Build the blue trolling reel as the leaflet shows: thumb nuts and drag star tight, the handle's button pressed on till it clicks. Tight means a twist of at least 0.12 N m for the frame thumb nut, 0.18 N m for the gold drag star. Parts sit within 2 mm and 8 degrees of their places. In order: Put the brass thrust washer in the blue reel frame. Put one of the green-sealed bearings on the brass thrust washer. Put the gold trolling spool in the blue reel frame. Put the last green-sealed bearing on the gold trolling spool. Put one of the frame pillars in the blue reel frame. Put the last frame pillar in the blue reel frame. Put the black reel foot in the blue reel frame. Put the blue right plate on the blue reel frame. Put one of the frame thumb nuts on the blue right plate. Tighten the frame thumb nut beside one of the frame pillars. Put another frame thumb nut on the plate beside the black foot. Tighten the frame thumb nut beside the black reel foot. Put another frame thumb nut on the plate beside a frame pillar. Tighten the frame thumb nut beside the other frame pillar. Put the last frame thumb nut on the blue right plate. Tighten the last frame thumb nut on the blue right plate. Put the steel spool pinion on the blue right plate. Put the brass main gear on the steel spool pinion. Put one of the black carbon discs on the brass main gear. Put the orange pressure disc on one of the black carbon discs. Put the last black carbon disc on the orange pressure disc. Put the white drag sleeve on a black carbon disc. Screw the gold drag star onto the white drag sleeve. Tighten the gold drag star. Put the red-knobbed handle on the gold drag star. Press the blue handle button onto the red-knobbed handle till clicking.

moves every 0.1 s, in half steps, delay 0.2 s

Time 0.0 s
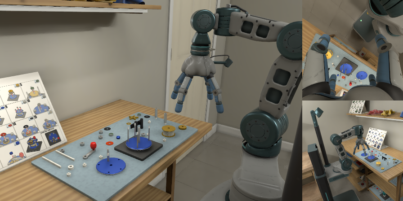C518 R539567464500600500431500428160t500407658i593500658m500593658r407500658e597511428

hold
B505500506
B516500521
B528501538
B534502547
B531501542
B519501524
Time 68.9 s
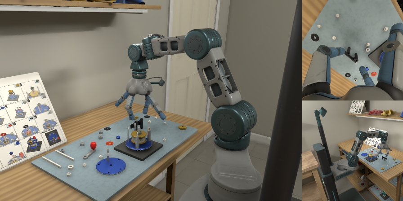C518 R489601516500600499442499418068t500456658i624500638m500543657r376500639e542520470

hold
hold
hold
R500516500
R501532498
R500538500
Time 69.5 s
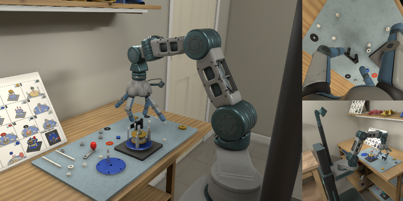C518 R489602516500600500442500418068t500456658i624500638m500543657r376500639e542520470

R500532500
R501524498
R500518500
R500510500
hold
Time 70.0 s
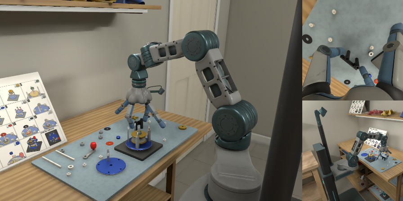C518 R489610516500600500442500418068t500456658i624500638m500543657r376500639e540521471

hold
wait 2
Rt500506500m500495500
hold
Rt500506500
Rt500506500m500495500
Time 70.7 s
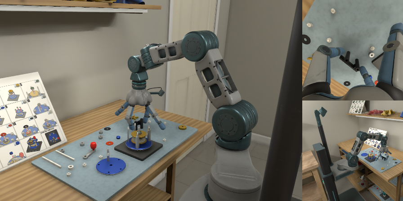C518 R489611516500600500442500418067t500457658i624500638m500543657r376500639e540521471

Rt500506500m500495500
Rt500506500m500495500
Rt500501499m500495500
Rt500505498m500495498
Rt500510496i497500503m500486495r503500502
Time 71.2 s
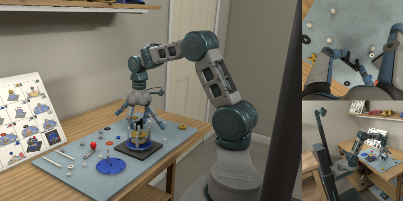C518 R489611516500600500442500418051t500466658i624500638m500536658r376500639e540521471

Rt500516494i494500506m500478491r506500505
Rt500517494i493500506m500477491r507500506
Ri492500506r507500505
Ri493500506r507500505
Rt500515494i493500505r507500505
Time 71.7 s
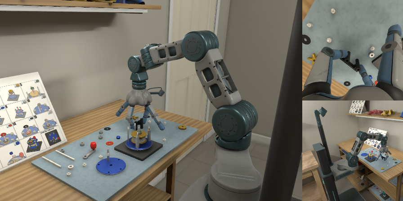C518 R489611516500600500442500418048t500468657i618500643m500535657r382500643e540521471

Ri493500505m500477490r507500505
Ri494500504r507500505
R498494499i495500503r507500504
R498490499i496500502r507500504
R500484500i496500502r507500504
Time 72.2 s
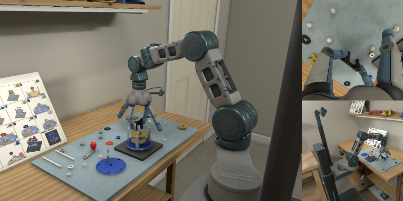C518 R489611516500600500442500418048t500468657i609500650m500534657r391500650e540521471

R500482497i496500502r507500503
R501474496i495500503
R499468492
R495456474
R493448455500500503500
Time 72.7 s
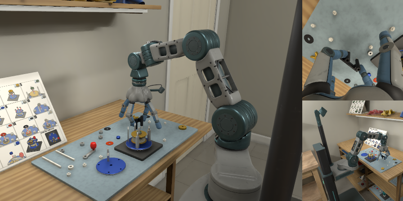C518 R489607515500600500442500418048t500467657i603500653m500534657r401500655e541520470

R492440440
R490434429
R486430421500500500500
R488434419502500501500
R489450417
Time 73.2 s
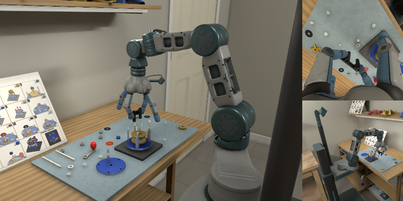C518 R487593503499600501442500418048t500468657i600500655m500534657r402500655e546515462

R489470417
R490498436
R492520460
R497530483499500502500
R499524494
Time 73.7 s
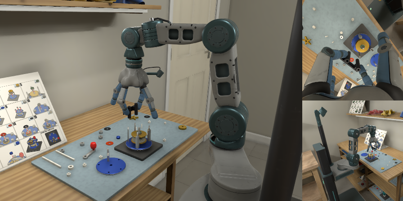C518 R484583483498600502442501418048t500468657i600500655m500534657r402500655e552511453

R501512498
hold
hold
hold
hold
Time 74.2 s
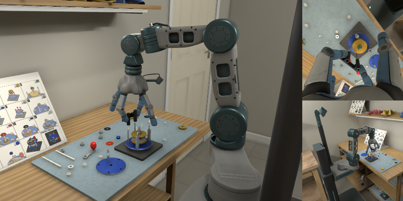C518 R484588480497600502442500418048t500468657i600500655m500534657r402500655e552511452

R499502502
R499506502499500502500
R499510502
R502510501
R500508500
R500506500
R500504500
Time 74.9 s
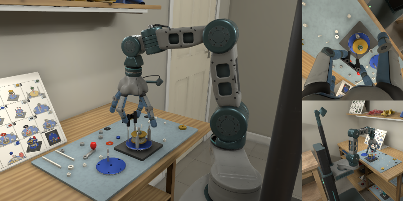C518 R484589481497600501442499418048t500468657i600500655m500534657r402500655e552511453

hold
hold
hold
hold
R500508500
R500518500
